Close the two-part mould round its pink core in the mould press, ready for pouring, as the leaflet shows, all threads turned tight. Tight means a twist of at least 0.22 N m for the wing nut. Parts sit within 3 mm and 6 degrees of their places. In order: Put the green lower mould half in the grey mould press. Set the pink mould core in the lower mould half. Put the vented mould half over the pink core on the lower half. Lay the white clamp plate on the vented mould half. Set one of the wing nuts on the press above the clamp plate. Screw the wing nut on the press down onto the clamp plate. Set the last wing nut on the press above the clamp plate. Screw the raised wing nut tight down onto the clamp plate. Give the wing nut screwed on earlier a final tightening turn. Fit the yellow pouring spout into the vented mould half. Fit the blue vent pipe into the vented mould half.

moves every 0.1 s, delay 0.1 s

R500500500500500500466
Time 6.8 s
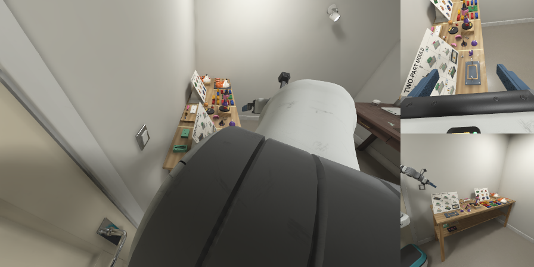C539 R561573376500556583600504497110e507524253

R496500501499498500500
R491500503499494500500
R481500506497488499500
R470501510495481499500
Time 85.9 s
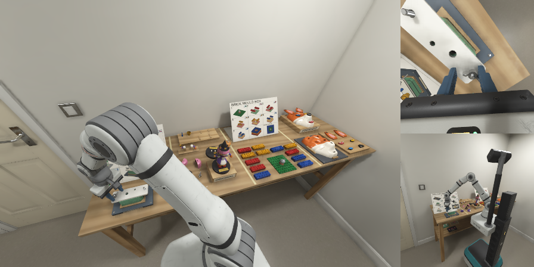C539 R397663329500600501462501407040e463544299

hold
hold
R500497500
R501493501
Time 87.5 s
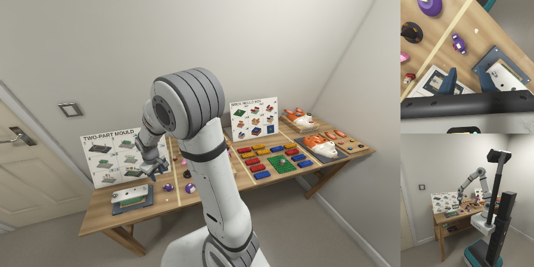C539 R449652347500600500449499414040e494528299

R561509522501524499500
R561509522500528499500
R560511523500530500500
R558514524500530500500
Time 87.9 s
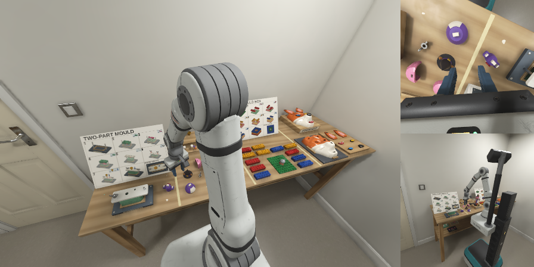C539 R474655356500600500422500437040e503527302

R555521523500529499500
R549529521500525499500
R534534515500518499500
R520533509500512499500
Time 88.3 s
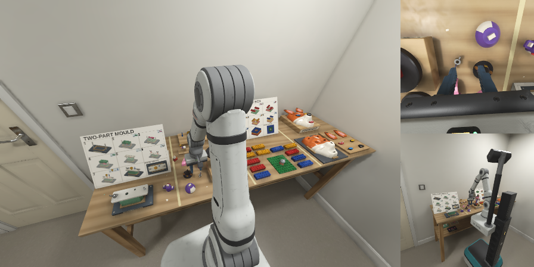C539 R496665365499600500405499470040e510529311

R508525504501507499500
R503514501
R501506500
hold
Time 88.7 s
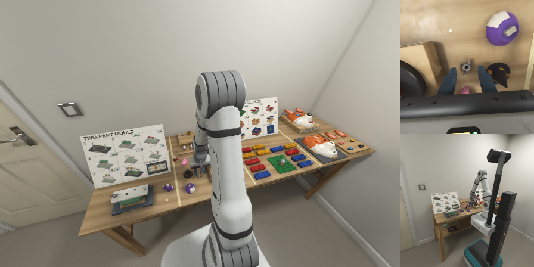C539 R499674366500600500402500478040e510534321

hold
hold
R500503501
R500507502
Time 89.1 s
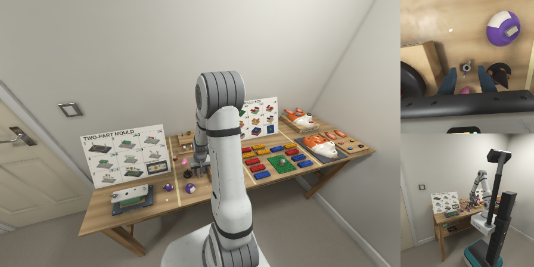C539 R499674367500600500402500478040e510534322

R500512502
R501515501
R501513500
R500508500
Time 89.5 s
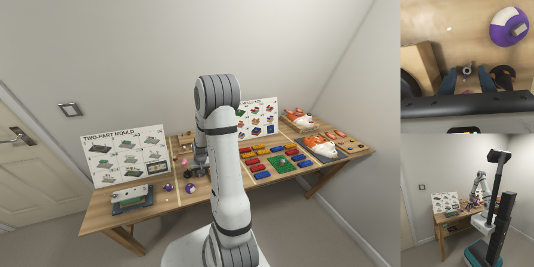C539 R499680367500600500402500478040e509537326

R500503500
hold
hold
R500500500500500500467
hold
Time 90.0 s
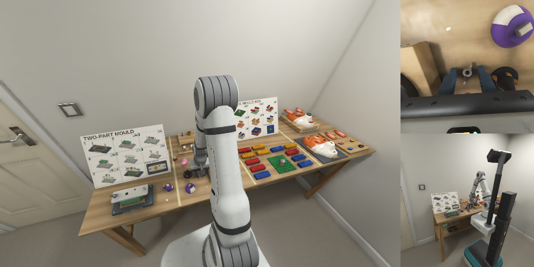C539 R499681367500600500402500478040e508538328

hold
hold
hold
hold
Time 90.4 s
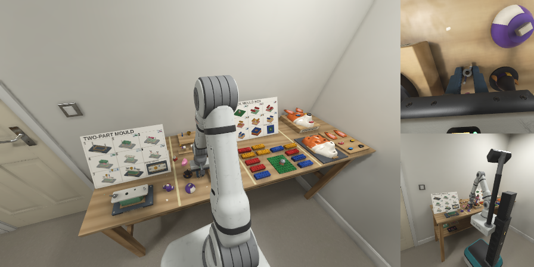C539 R499681367500600500402500478016e508538328

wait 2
R500498500
R500496500
R499490499500499500500
R498481498500497500500
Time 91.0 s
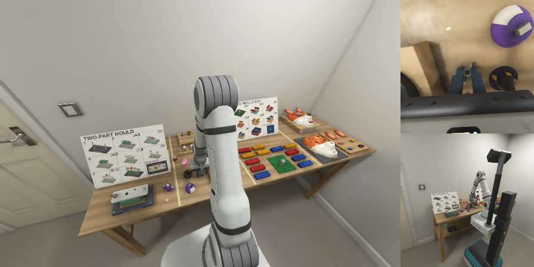C539 R499680367500600500402500478015e509538327

R493470493500493500500
R484461486500487500500
R471460480499479500500
R459466477499474500500
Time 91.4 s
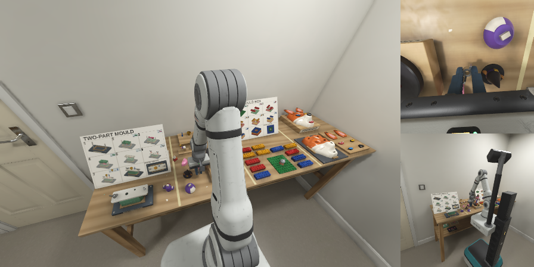C539 R496669364500600501405500468015e509531316

R450475476499472500500
R446482475500473500500
R443487475500476501500
R441492476499481501500
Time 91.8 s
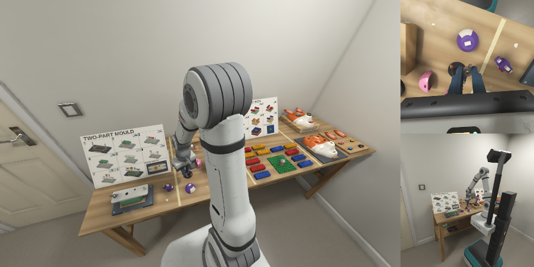C539 R477657355501600500424501435015e505527302

R441496477499488501500
R440499478499493501500
R441501478500496501500
R443503479
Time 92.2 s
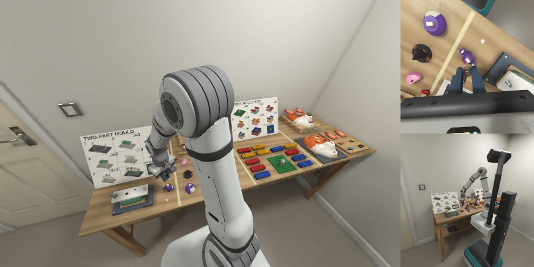C539 R452655345501600500438501421015e496528299

R451504482499498500500
R462504486499498501500
R475503491500498501500
R486502495
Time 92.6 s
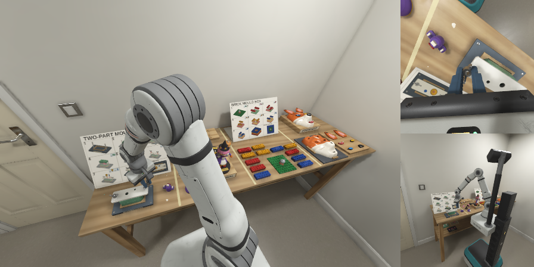C539 R432656338501600500441500419015e486531299

R493501498
hold
hold
hold
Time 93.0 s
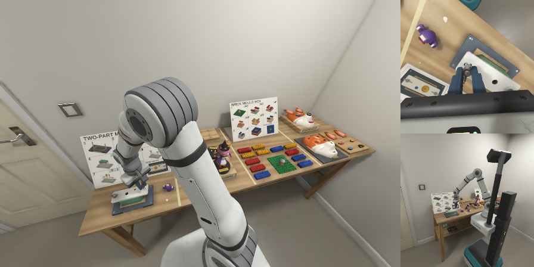C539 R428657336500600500442500419015e483532299

R501501500
R501503500
R501506500
R500508501
R500509501
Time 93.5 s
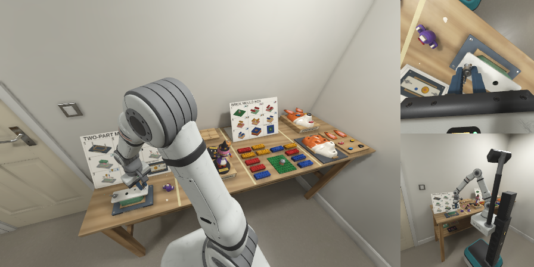C539 R428658336500600500442500419015e483532299

R500508500
R500506500
R500504500500504500500
R500502500500523500500
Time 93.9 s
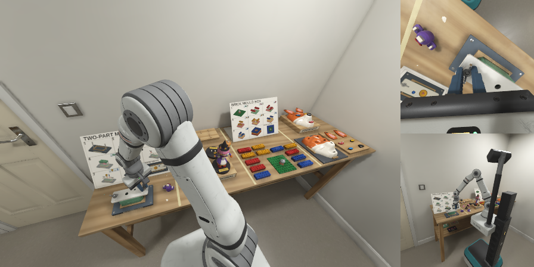C539 R428661336500600500442500419015e481534300

R500500500500544499500
R500500500500556499500
R500500500500554499500
R500500500500535500500
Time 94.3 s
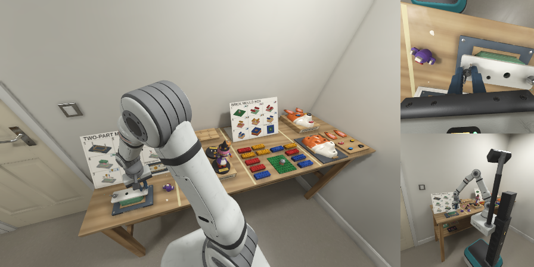C539 R429662336500600500409500458015e480534301

R500500500500514500500
hold
hold
R500500500500500500525
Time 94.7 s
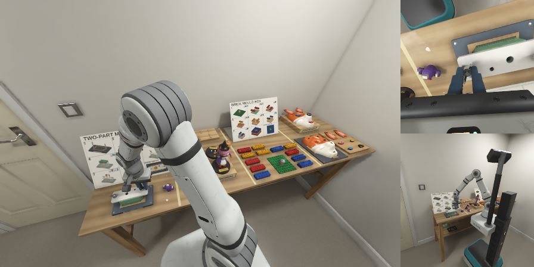C539 R429662337500600500401500489015e480534301

hold
hold
hold
hold
hold
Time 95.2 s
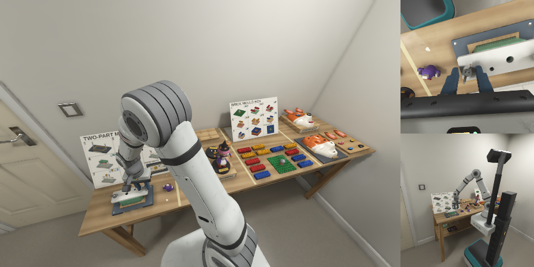C539 R429662337500600500401500489036e480534301

R501500502
R506500513500498500500
R512500524500496500500
R520500520500495500500
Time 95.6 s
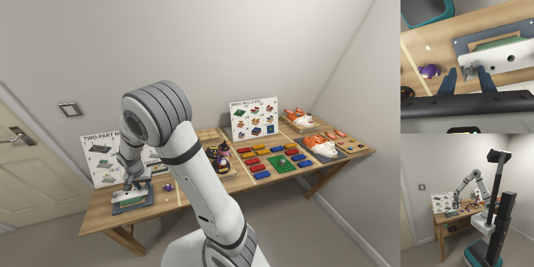C539 R429662339500600500401500488040e481534302

R525499506500495500500
R524499487501495500500
R518500475501495500500
R504500470500495500500
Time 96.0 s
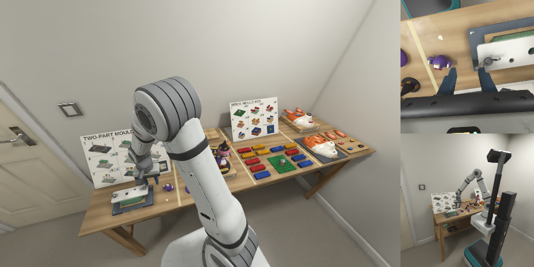C539 R438662342500600500402500481040e485532302

R491500472500495500500
R478500486500495500500
R472500502499495500500
R476500520499495500500
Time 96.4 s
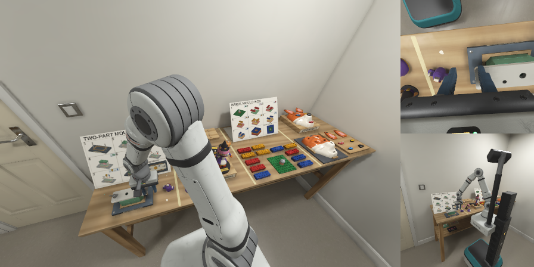C539 R436662332500600501404500474039e485531298

R485500530500495500500
R500500532500495500500
R514500525500495500500
R524500509500495501500
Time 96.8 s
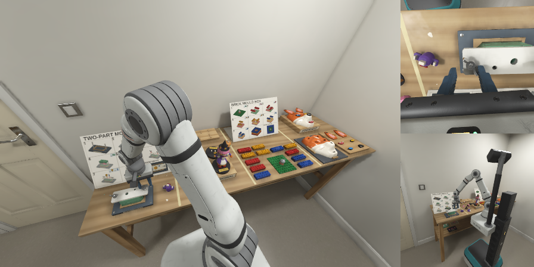C539 R430662342500600500406500467040e481535303

R527499494501495500500
R521500479501495500500
R510500470500495500500
R495500471499495499500
